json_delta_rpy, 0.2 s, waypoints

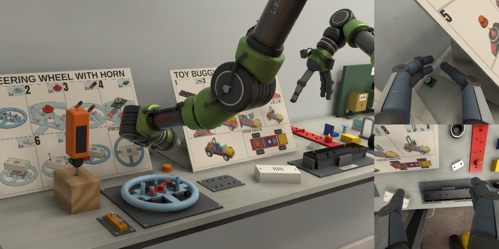R 619 -139 193, 14 5 -99, 30 -95 0, 126, tips 0 -75 146, 12 74 147, -12 74 147. L 642 312 86, 91 -38 -19, -41 -73 -55, 13, tips 0 16 146, 12 -14 146, -12 -14 147. Base. Camera -691 721 524, 90 -32 -28, -31 -95 7

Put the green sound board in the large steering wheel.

{"right": {"position": {"x": -0.6, "y": -0.5, "z": 0.1}}, "left": {"position": {"x": 33.2, "y": 4.8, "z": -20.0}, "rotation": {"roll": -8.0, "pitch": 11.0, "yaw": 12.7}, "grip": 0.27, "thumb": {"thumb_x": 0.0, "thumb_y": 10.7, "thumb_z": -0.1}, "index": {"index_x": 0.0, "index_y": -11.0, "index_z": 0.0}, "middle": {"middle_x": 0.0, "middle_y": -11.0, "middle_z": 0.0}}, "base": {"forward": 0.2, "left": 0.0, "turn_left": 0.0}}
